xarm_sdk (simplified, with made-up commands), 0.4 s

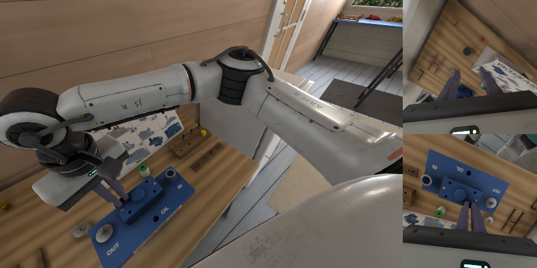R 356 93 935, 0 0 -100, -56 83 0, 8. L 540 282 1087, 0 0 -100, 91 -41 0, 54. Base. Camera 143 -34 1311, 63 -29 -72, -42 -91 0
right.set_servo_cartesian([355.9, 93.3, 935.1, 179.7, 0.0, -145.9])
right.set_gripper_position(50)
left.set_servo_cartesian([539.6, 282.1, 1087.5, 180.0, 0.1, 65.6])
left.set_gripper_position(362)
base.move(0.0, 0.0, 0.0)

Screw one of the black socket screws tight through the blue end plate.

right.set_servo_cartesian([355.9, 93.3, 935.1, 179.7, -0.1, -175.1])
right.set_gripper_position(3)
base.move(-0.2, -0.1, 0.0)
